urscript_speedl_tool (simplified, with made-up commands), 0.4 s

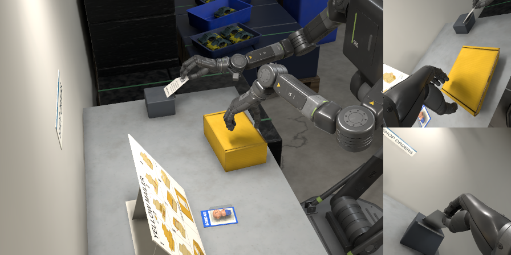R -72 950 1694, -83 53 -17, -52 -85 -10, 0, tips 15 42 123, 21 53 125, 4 53 125, -12 49 121, -28 51 109. L 132 923 1311, 9 100 -1, 95 -9 -29, 62, tips 15 -8 124, 21 -84 125, 4 -86 125, -12 -84 122, -27 -85 109. Base. Camera 1085, -3 58 82, 100 5 0

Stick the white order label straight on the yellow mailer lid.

right: speedl(in_tool([0.149, 0.051, -0.135, -0.01, 0.04, -0.02]), a=5)
right: rq_move(254)
right: set_thumb([0.000, 0.000, 0.000])
right: set_index([0.000, 0.000, 0.000])
right: set_middle([0.000, 0.000, 0.000])
right: set_ring([0.000, 0.000, 0.000])
right: set_little([0.000, 0.000, 0.000])
left: speedl(in_tool([-0.124, 0.015, 0.002, 0.11, -0.08, 0.69]), a=5)
left: rq_move(130)
left: set_thumb([0.000, -0.015, 0.000])
left: set_index([0.000, 0.017, 0.000])
left: set_middle([0.000, 0.016, 0.000])
left: set_ring([0.000, 0.015, 0.000])
left: set_little([0.000, 0.013, 0.001])
set_base([0.000, 0.000, 0.000])
